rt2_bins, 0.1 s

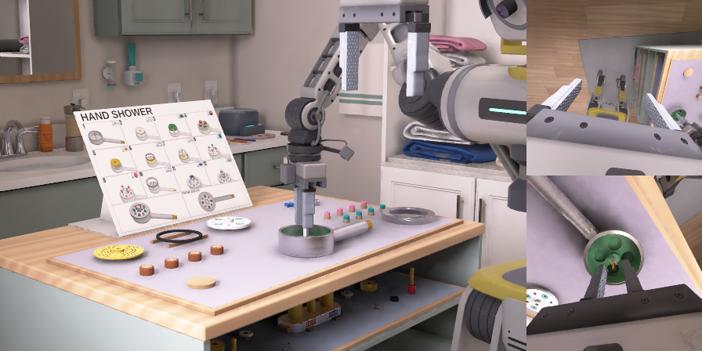R 149 -463 73, 0 0 -100, 24 97 0, 29. L 401 44 378, 0 0 -100, 0 -100 0, 110. Base. Camera 1066 803 442, -54 -83 -18, -84 54 0

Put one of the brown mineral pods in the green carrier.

0 142 120 129 128 128 127 187 128 128 128 128 128 128 0 128 128 128
